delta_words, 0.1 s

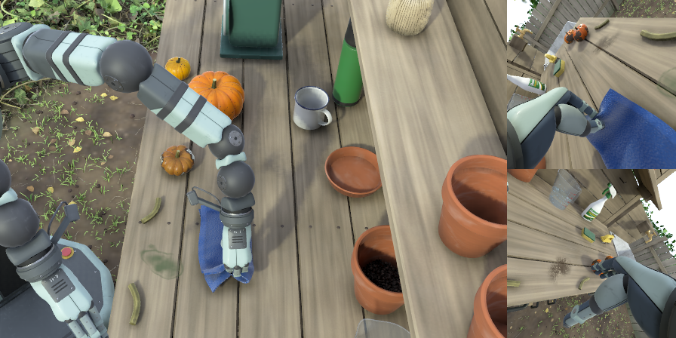R -237 837 374, 0 100 0, 71 0 -71, 81, tips 13 -10 103, 18 89 104, 3 90 105, -11 90 102. L -2 979 546, 0 100 7, -9 -7 99, 0, tips 12 -28 105, 14 -42 105, 6 -37 56, -8 -34 50. Camera 1909, 3 77 64, 100 -5 0

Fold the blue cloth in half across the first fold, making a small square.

R right 0 tipaway 0 L up 3 away 2 tipaway 0t502480493i503516493m500500498r500499498
